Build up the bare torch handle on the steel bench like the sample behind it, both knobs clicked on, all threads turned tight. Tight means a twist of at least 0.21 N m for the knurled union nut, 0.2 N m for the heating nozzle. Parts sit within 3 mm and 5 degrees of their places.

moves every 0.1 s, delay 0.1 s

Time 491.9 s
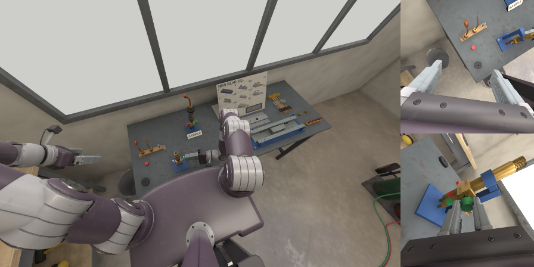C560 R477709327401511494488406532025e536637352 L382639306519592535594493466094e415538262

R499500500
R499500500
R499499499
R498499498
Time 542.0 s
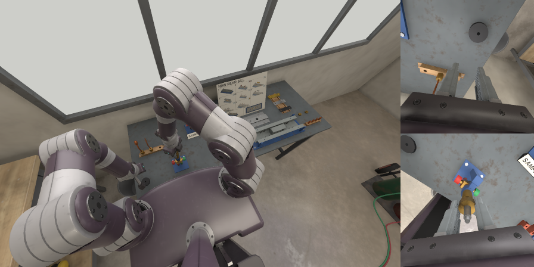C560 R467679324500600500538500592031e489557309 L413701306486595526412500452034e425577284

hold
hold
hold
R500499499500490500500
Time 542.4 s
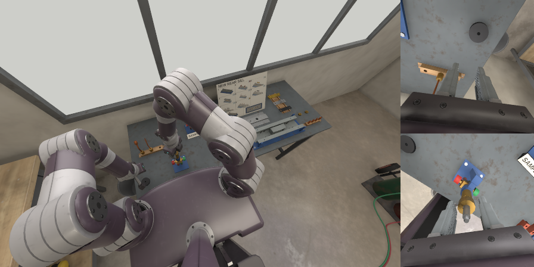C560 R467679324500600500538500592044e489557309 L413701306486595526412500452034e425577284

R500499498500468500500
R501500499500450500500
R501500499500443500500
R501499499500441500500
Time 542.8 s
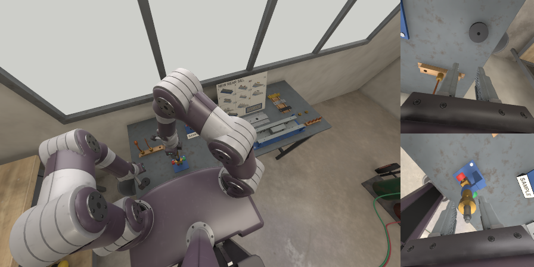C560 R467679324500600500486500599044e489557309 L413701306486595526412500452034e425577284

R501499499500441500500
R501499499499442500500
R501499499499443500500
R501499499500442500500
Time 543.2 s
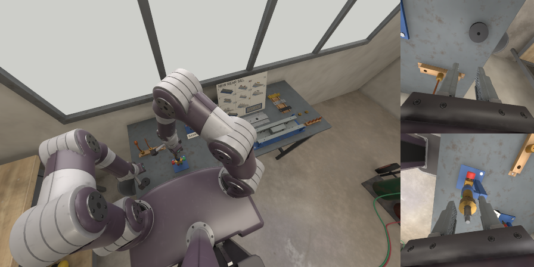C560 R467679323500600500414500551044e489557309 L413701306486595526412500452034e425577284

R501500499500442500500
R501500499500443500500
R501499500500442500500
R501499500499442500500
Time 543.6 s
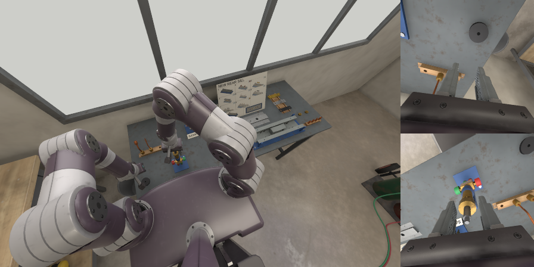C560 R467679323500600500406501465044e489557309 L413701306486595526412500452034e425577284

R501499499499443500500
R501499499500443500500
R502499499500442500500
R502499499500443500500
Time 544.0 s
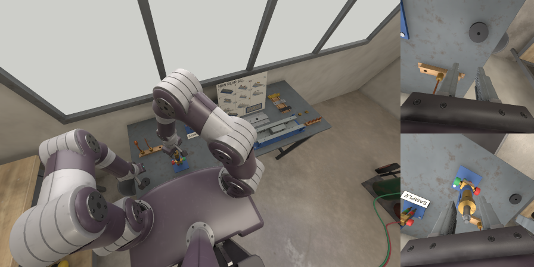C560 R467679323500600500468500405044e489557309 L413701306486595526412500452034e425577284

R501499499500442501500
R501500500500443500500
R501500500500443500500
R500499499500442500500
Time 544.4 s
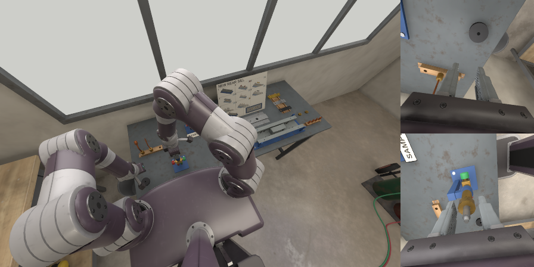C560 R467679324500600500553500415044e489557309 L413701306486595526412500452034e425577284

R501499499500443500500
R501499499500442500500
R501499499500442501500
R501499499500442501500
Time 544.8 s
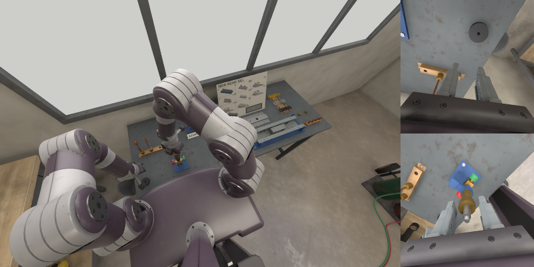C560 R467679323500600500599500487044e489557309 L413701306486595526412500452034e425577284

R501499500500442500500
R501499500500452500500
R501500499500474500500
hold
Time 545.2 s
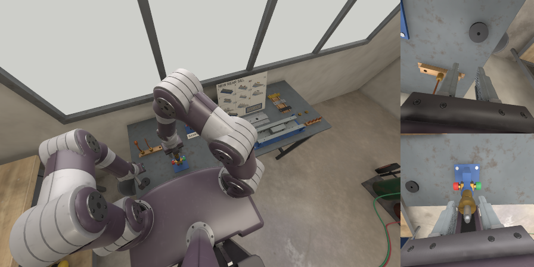C560 R467679324500600500581500559044e489557309 L413701306486595526412500452034e425577284

hold
R501499499500501500460
R501499499500501500460
R501499499500500500460
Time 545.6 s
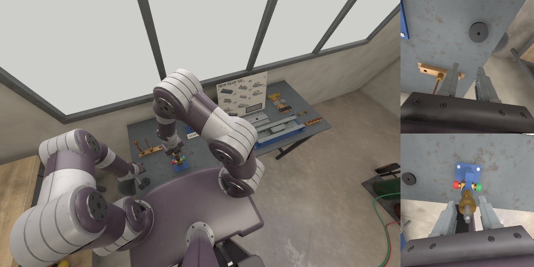C560 R467679323500600500579500561032e489557309 L413701306486595526412500452034e425577284

R501499499500500501490
R501499499500502501490
R501499499500518500490
R501499499500540500500
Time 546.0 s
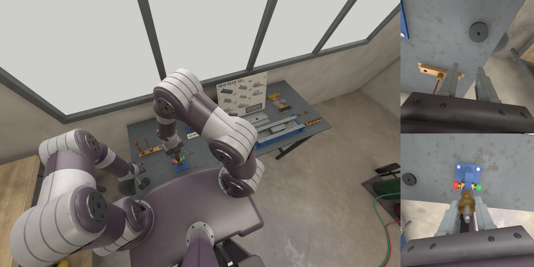C560 R467679323500600500586500551031e489557309 L413701306486595526412500452034e425577284

R501499499500551500500
R501499499500552500500
R501499499500553500500
R501499499500554500500
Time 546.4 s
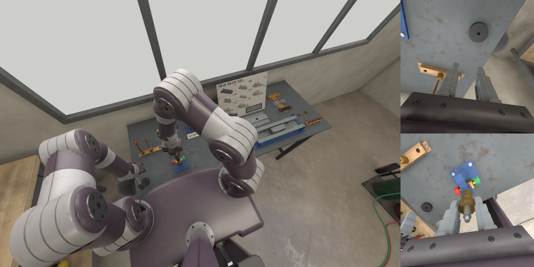C560 R467679323500600500599500485031e489557309 L413701306486595526412500452034e425577284

R502499499500554500500
R502499499500553500500
R502499499500553500500
R502499499500553500500
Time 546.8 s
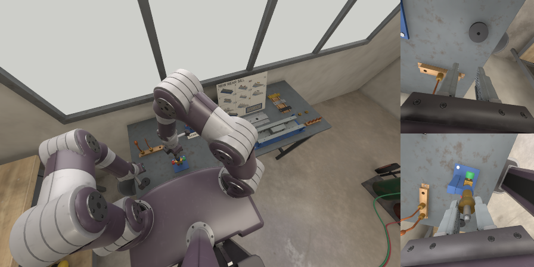C560 R467679323500600500556500417031e489557308 L413701306486595526412500452034e425577284

R502499499500554500500
R502499499500553500500
R502499499500553500500
R502499499500554500500
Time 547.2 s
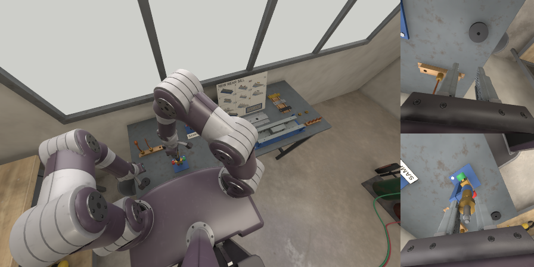C560 R467679323500600500478500402031e489557308 L413701306486595526412500452034e425577283

R502499499500554500500
R502499499500553500500
R502499498500554500500
R502499498500554500500
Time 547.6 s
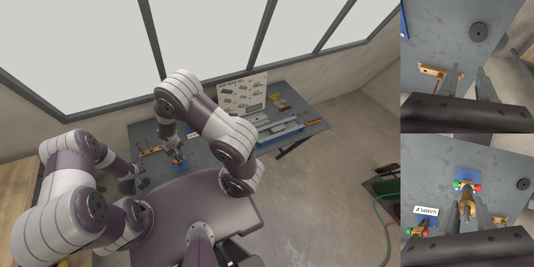C560 R467679324500600500414500450031e489557308 L413701306486595526412500452034e425577283

R502499498500554500500
R502499498500553500500
R501499498500554500500
R501499498500554500500
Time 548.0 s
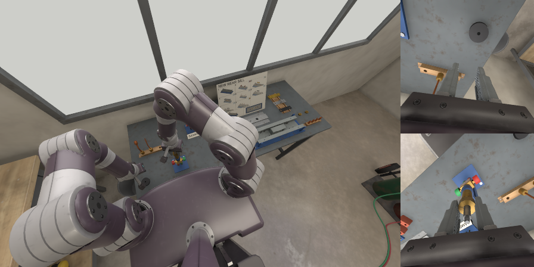C560 R467679323500600500408500540031e489557308 L413701306486595526412500452034e425577283

R501499498500553500500
R501499498500554500500
R501499498500553500500
R501499499500553500500
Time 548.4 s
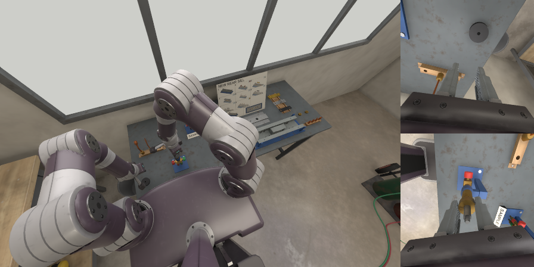C560 R467679323500600500456500590031e489557308 L413701306486595526412500452034e425577283

R501499499500554500500
R501499499500552500500
R501499499500534500500
R501499499500514500500
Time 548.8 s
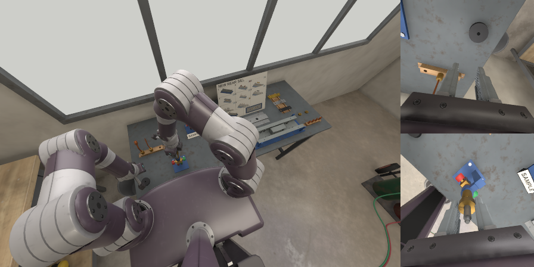C560 R467680324500600500531500595031e489557308 L413701306486595526412500452034e425577284

hold
hold
R501499499500500500513
hold
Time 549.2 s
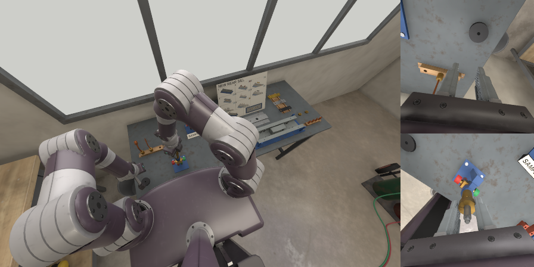C560 R467680323500600500537500593031e489557308 L413701306486595526412500452034e425577284

hold
hold
R501499499500498500500
R501500499500480500500
R501500499500458500500
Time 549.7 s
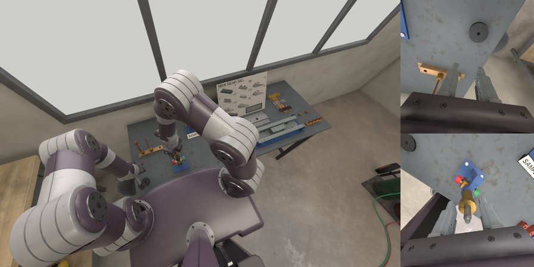C560 R467680323500600500524500597044e489558308 L413701306486595526412500452034e425577284

R501499499500446500500
R501499500500443501500
R501499500500443501500
R501499499500443500500
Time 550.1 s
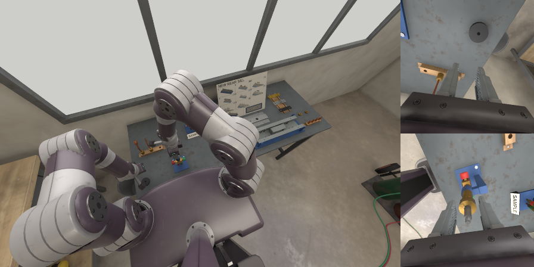C560 R467680324499600500444500583044e490557308 L413701306486595526412500452034e425577284

R501499499500443500500
R501499499500443500500
R501499500500444500500
R501500500500443500500
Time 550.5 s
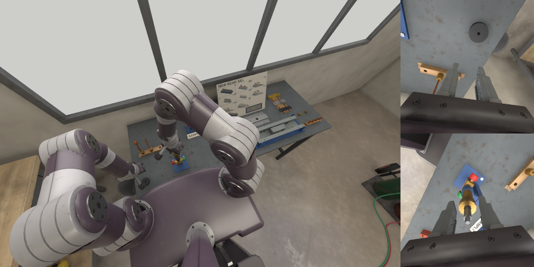C560 R467679324500600500400500510044e490558308 L413701306486595526412500452034e425577284

R501500499500443500500
R501499499500443500500
R501499499500443500500
R502499499500444500500
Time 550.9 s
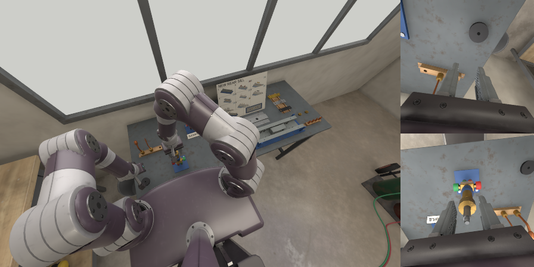C560 R467680324500600500428500430044e490558308 L413701306486595526412500452034e425577284

R502499499500443500500
R501499499500442500500
R501499499500444500500
R501500500500443500500
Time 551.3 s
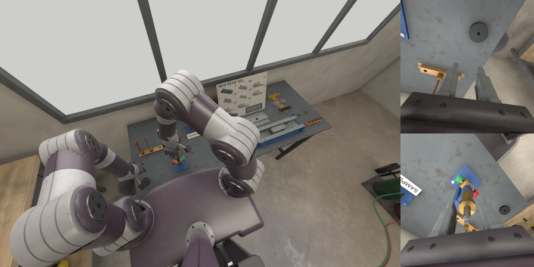C560 R467679323500600500497500400044e490558308 L413701306486595526412500452034e425577284

R501500500500443500500
R501499499500443500500
R501499499500443500500
R501499499500444501500
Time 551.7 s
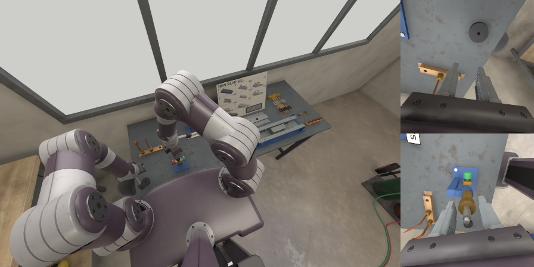C560 R467680323500600500581500441044e490558308 L413701306486595526412500452034e425577284

R501499499500443501500
R501499500500444500500
R501499500500463500500
R501499499500485500500
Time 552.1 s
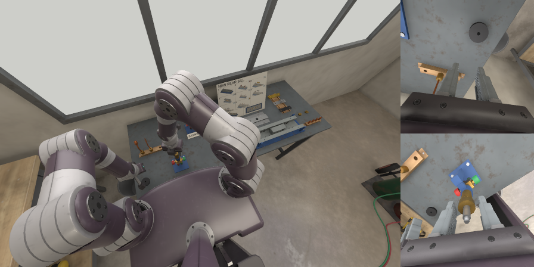C560 R467679324500600500600500509044e490558308 L413701306486595526412500452034e425577284

hold
hold
R501500500500501501460
R501500500500500501460
